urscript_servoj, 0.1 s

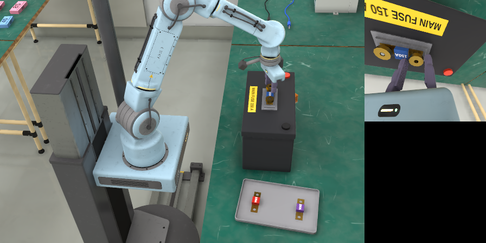R joints -47 23 -28 105 -5 65 -31, 481 201 229, 0 0 -100, -45 89 0, 37. Torso joints 504. Base. Camera 491 -1080 1222, -19 72 -67, 98 17 -9
servoj([-0.8143, 0.4037, -0.4839, 1.8273, -0.0875, 1.1362, -0.5379])
rq_move(126)
set_torso([0.504])
set_base([0.000, 0.000, 0.0000])

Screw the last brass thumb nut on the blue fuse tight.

servoj([-0.7206, 0.3681, -0.3585, 1.8548, -0.1499, 1.1121, -0.9426])
set_base([0.000, 0.000, 0.0002])
